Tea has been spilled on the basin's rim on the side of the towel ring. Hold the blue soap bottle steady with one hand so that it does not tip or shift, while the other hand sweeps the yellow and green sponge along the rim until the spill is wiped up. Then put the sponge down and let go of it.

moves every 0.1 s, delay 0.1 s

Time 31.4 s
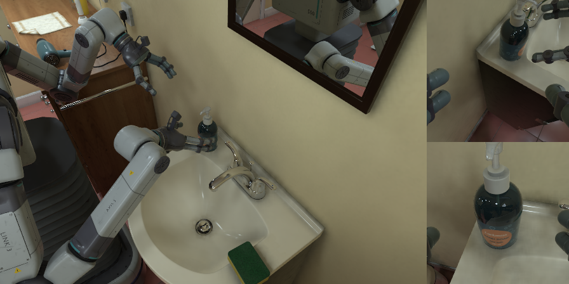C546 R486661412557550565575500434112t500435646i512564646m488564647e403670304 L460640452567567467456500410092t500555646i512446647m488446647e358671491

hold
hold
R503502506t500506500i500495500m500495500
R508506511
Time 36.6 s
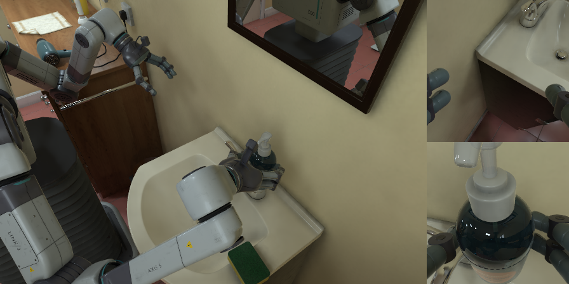C546 R530637359557550566576500435057t500461645i512535646m488535647e422662303 L460640452567567467456500410092t500555646i512446647m488446647e358671491

R525531476
R518540489
R510544501e494514513
R505540506e494514514
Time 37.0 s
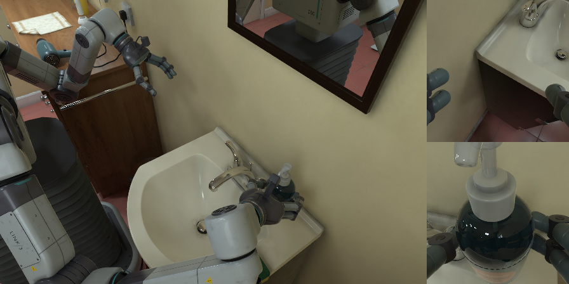C546 R540652351557550566576500435057t500461645i512535646m488535647e423663304 L460640452567567467456500410092t500555646i512446647m488446647e357671491

R503532507e495511511
R502523505e497507508
R501519504
R500512502
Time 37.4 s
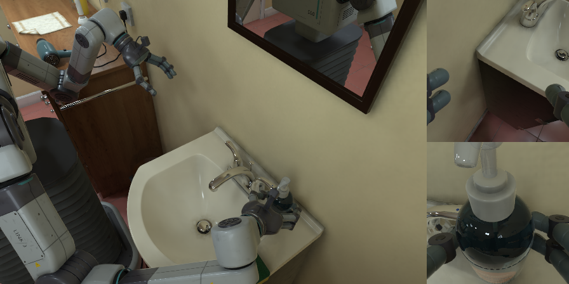C546 R542666353557550565576500435057t500461645i512535646m488535647e420668309 L460640452567567467456500410092t500555646i512446647m488446647e358671491

R499506501
R499501500
hold
hold
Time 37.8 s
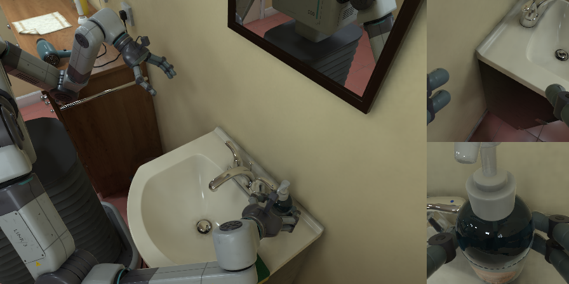C546 R542669354557550565575500434057t500461645i512535646m488535647e420669310 L460640452567567467456500410092t500555646i512446647m488446647e358671491

hold
R499499500t500509499i500494499m500492499
Rt500501500i500499500m500500501
Rt500499500i500501500m500501500
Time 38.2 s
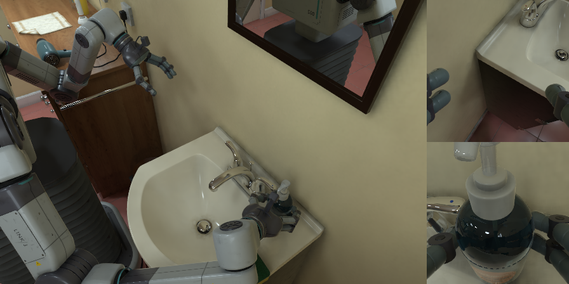C546 R543669354557550565575500434058t500460646i512535646m488535647e420669310 L460640452567567467456500410092t500555646i512446647m488446647e358671491

R498499500t500499500i500502500m500502500
Rt500498500i500502500m500502500
Rt500498500i500503500m500503500
Rt500492500i500510500m500510500
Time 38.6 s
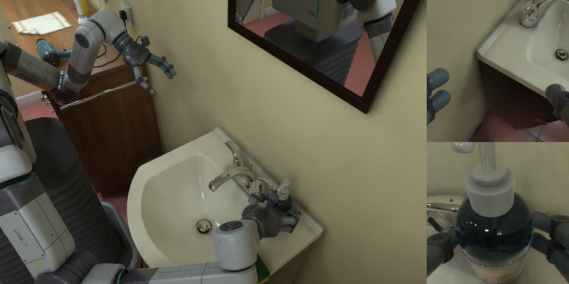C546 R542670354557550565575500434063t500457646i512538646m488537647e420669310 L460640452567567467456500410092t500555646i512446647m488446647e358671491

Rt500487500i500514500m500515500
Rt500485500i500517500m500517500
Rt500491500
hold
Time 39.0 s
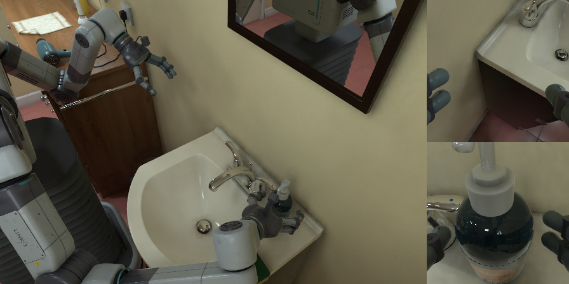C546 R542670353557550565575500434087t500446646i512550647m488550647e419669310 L460640452567567467456500410092t500555646i512446647m488446647e358671491

hold
hold
hold
hold
